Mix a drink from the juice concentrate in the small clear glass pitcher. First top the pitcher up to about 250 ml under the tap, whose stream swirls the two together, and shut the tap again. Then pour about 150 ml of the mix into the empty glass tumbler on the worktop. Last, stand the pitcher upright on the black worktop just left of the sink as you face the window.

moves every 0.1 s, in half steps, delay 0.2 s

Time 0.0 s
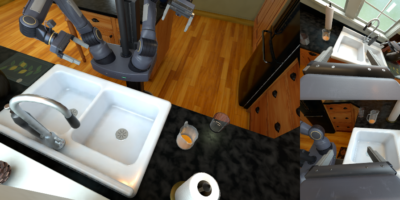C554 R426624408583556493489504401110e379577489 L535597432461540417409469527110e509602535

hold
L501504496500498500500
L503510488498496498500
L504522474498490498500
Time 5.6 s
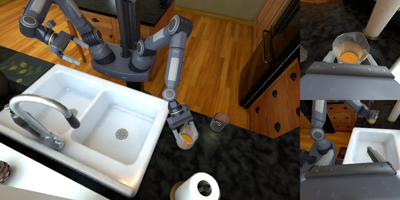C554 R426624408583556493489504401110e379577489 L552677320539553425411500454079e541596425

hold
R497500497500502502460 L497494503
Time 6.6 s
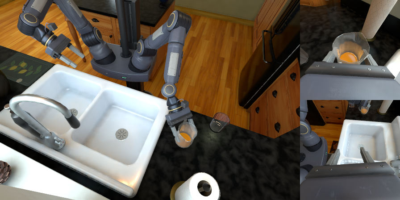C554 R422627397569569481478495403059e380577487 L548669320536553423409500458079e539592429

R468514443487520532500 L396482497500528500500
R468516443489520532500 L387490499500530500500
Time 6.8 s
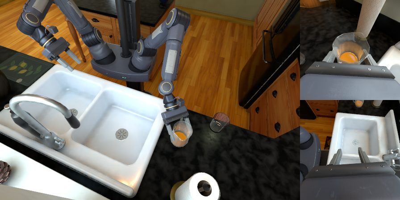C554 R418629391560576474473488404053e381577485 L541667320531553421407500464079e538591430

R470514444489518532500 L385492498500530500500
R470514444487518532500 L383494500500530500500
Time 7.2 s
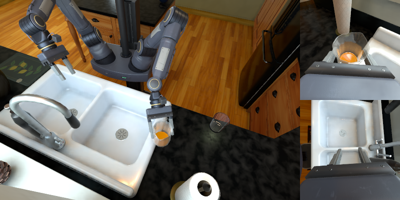C554 R412633378536584460465472411053e385577479 L517664319513553416401500485079e535590429

R467512445489520532500 L385490500498532500500
R469512446487518530500 L385492500500532500500
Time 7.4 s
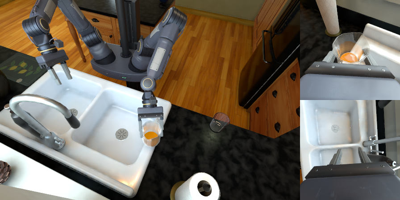C554 R408634371523586454463464415053e388577477 L505664319503553416400500496079e533590427

R469510446487518530500 L385492500500532500500
R467512447489518532500 L385492502500530500500
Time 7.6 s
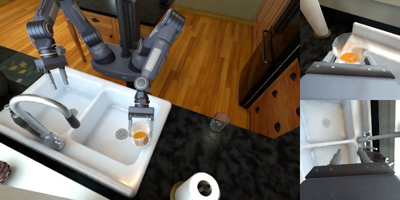C554 R405636365509586449461456419053e392578473 L492664318493553415400500508079e531591425

R469510448489518532500 L388492503500530500500
R469510448487518532500 L385492502500532500500
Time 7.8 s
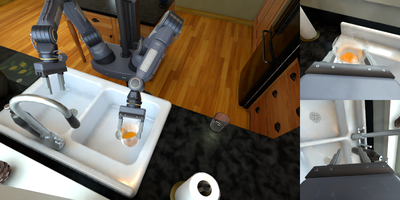C554 R402637359496583445461448424053e396578469 L480663318483553417402500520079e529592422

R467510447487518530500 L387490503500532500500e466518468
R467514447490516526500 L392490504498528502500e466520468
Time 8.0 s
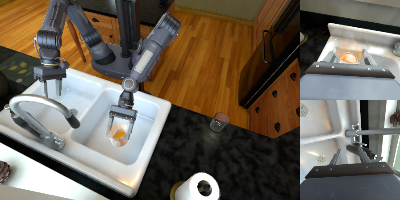C554 R398639353483580443463441429053e402580464 L468663318474553420405500531079e525593419

R469518448493512523500 L405492505498526502500e468520470
R468524450494510517500 L419494504500522500500
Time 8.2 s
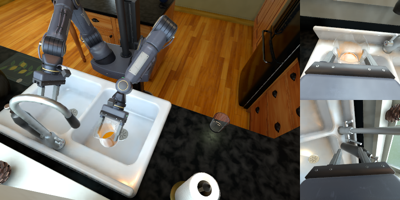C554 R395640347470575441466433434053e408582459 L455662318465554423409500542079e521594416

R466530453496506509500 L437494504500518500500
R468532460497502503500 L460494505498512500500
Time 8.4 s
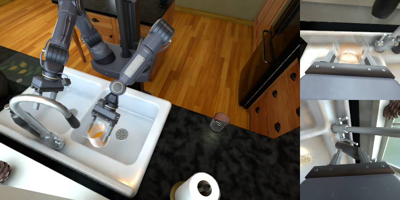C554 R392642340461570440469429437053e413586453 L445662318457553427414500551079e518596413

R472532463 L476494505498506500500
R477530468 L487494503500504500500
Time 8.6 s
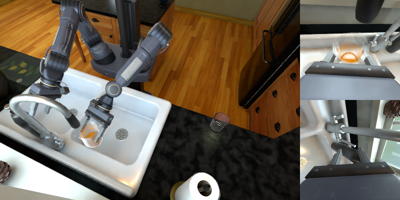C554 R388645335456568441470427439053e414591447 L438662318452553430417500556079e517599410

R479526475
R484520482
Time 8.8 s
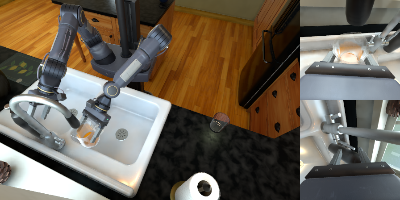C554 R385649330456567440470426439053e413594443 L435661318450553431419500558079e516600409

R488516489
R493508494
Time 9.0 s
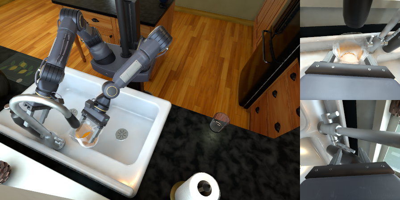C554 R383652327456567440470426439053e412597440 L434661318450553432419500559079e517601409

R497504497
hold
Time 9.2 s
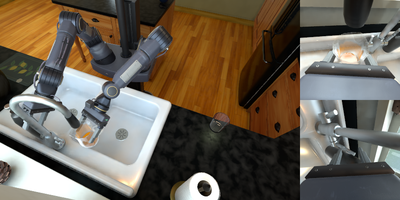C554 R381654325456567440470426439053e412599438 L434661318450553432419500559079e517601409

L499498504
hold
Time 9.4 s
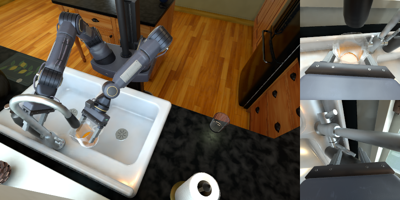C554 R381655325456567440470426439053e411600437 L434661318450553432419500559079e517601409

hold
hold
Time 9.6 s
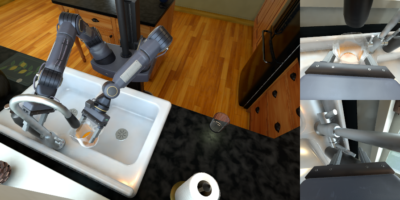C554 R381655325456567440470426439053e411600437 L434661318450553432419500559079e517601409

hold
R499498506
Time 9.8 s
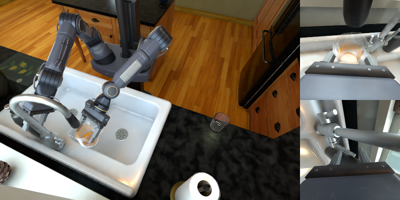C554 R381655325456567440470426439053e411600437 L434661318450553432419500559079e517601409

hold
hold
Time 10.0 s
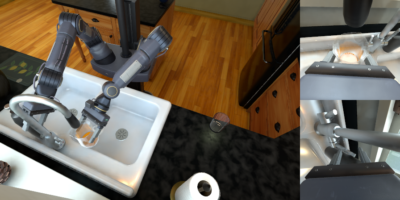C554 R381655325456567440470426439053e411600437 L434661318450553432419500559079e517601409

R499498504
hold
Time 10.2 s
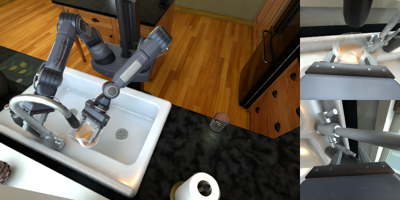C554 R381655325456567440470426439053e411599438 L434661318450553432419500559079e517601409

hold
R504500511500500500488
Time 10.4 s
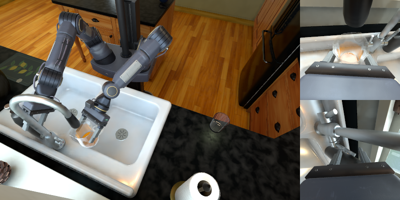C554 R381655325456567440470426439053e411599438 L434661318450553432419500559079e517601409

R507502522
R511500531
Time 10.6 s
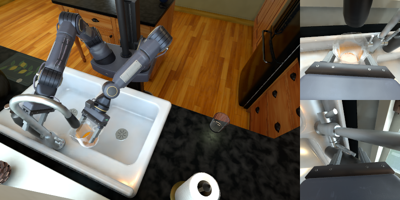C554 R381655325456567440470426439053e411599438 L434661318450553432419500559079e517601409

R512506536
R514512538
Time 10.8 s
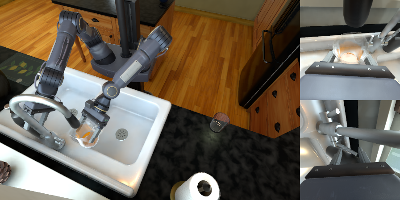C554 R381655327456567440470426440046e412598439 L434661318450553432419500559079e517601409

R514514538
R513514534
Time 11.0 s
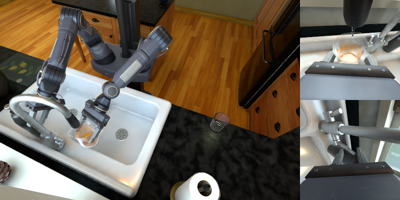C554 R383655330456566439470426440042e413595442 L434661318450553432419500559079e517601409

R509514525
R505510515
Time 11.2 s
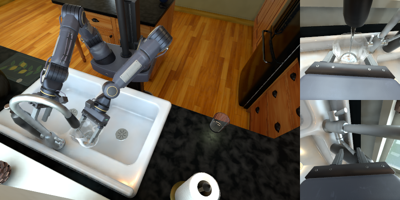C554 R384655333456566439471426440042e415593444 L434661318450553432419500559079e517601409

hold
hold
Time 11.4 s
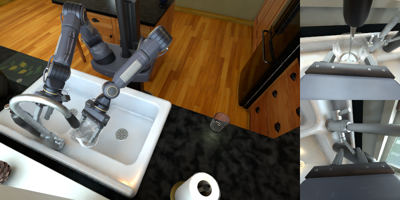C554 R385656336456566439471426440042e416592446 L434661318450553432419500559079e517601409

hold
hold
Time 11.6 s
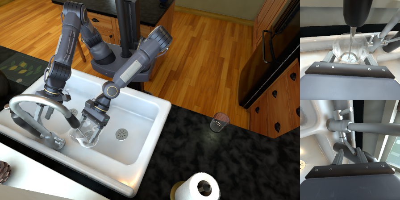C554 R385656336456566439471426440042e417592446 L434661318450553432419500559079e517601409

hold
hold
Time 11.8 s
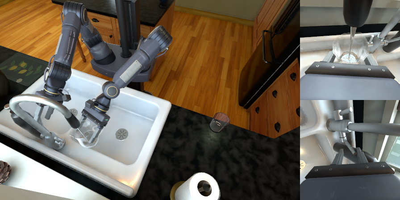C554 R385656336456566439471426440042e417592446 L434661318450553432419500559079e517601409

hold
hold
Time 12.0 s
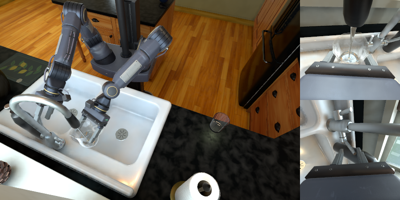C554 R385656336456566439471426440042e417592446 L434661318450553432419500559079e517601409

hold
hold
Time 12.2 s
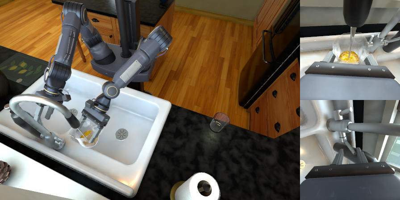C554 R385656336456566439470426440042e416592446 L434661318450553432419500559079e517601409

hold
hold
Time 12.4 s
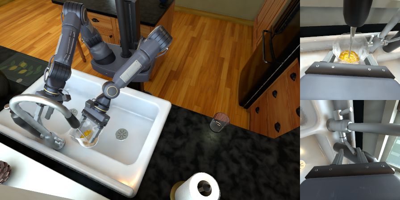C554 R385656336456566439470426440042e416592446 L434661318450553432419500559079e517601409

hold
hold
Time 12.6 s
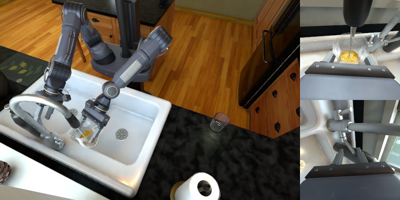C554 R385656336456566439470426440042e417592446 L434661318450553432419500559079e517601409

hold
hold
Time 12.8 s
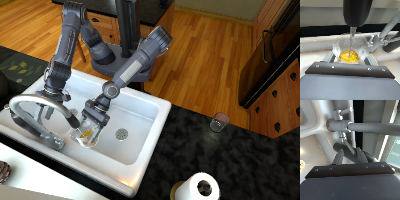C554 R385656336456566439470426440042e417592446 L434661318450553432419500559079e517601409

hold
hold
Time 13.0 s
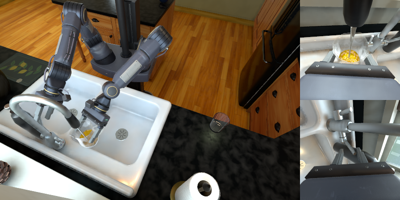C554 R385656336456566439470426440042e417592446 L434661318450553432419500559079e517601409

hold
hold
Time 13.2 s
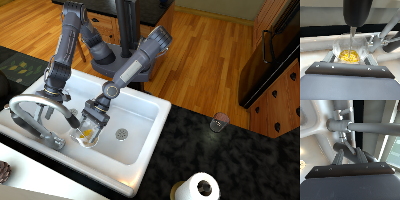C554 R385656336456566439470426440042e417592446 L434661318450553432419500559079e517601409

hold
hold
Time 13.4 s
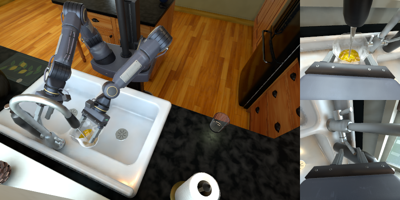C554 R385656336456566439470426440042e417592446 L434661318450553432419500559079e517601409

hold
hold
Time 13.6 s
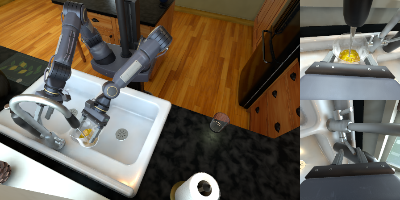C554 R385656336456566439470426440042e417592446 L434661318450553432419500559079e517601409

hold
hold
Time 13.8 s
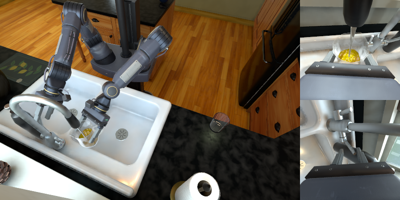C554 R385656336456566439470426440042e417592446 L434661318450553432419500559079e517601409

hold
hold
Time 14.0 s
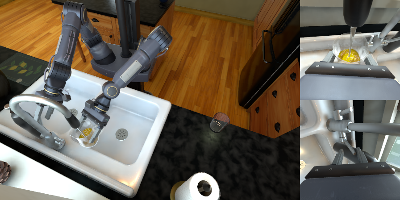C554 R385656336456566439470426440042e417592446 L434661318450553432419500559079e517601409

hold
hold
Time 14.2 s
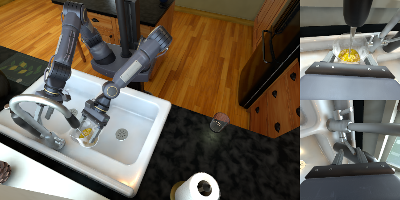C554 R385656336456566439470426440042e417592446 L434661318450553432419500559079e517601409

R498506498
R494504490
